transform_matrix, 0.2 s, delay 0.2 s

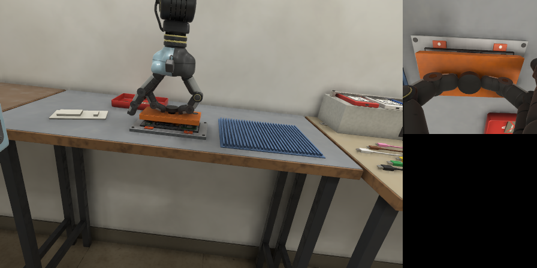R 529 -345 50, 0 0 -100, 25 97 0, 32, tips 0 -29 158, 30 105 171, 0 26 160, -30 114 166. Camera -128 -285 254, 90 -21 -37, -19 -98 10
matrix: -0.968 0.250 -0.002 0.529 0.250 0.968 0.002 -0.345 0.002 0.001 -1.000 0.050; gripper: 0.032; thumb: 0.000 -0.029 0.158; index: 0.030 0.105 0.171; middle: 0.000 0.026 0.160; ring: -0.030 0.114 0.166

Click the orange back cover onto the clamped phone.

matrix: -0.968 0.250 -0.002 0.528 0.250 0.968 0.002 -0.346 0.003 0.002 -1.000 0.036; gripper: 0.017; thumb: 0.000 -0.026 0.156; middle: 0.000 0.021 0.158
